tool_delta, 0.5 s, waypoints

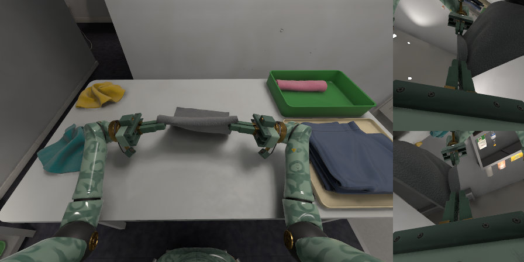R 112 362 302, -98 -17 5, 0 -24 -97, 5. L -108 364 306, 99 -16 4, 0 23 97, 4. Base. Head 0 52. Camera 511, 0 79 61, 100 0 0

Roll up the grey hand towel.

R501500500493500461502 L502500500506500539496 B500500500
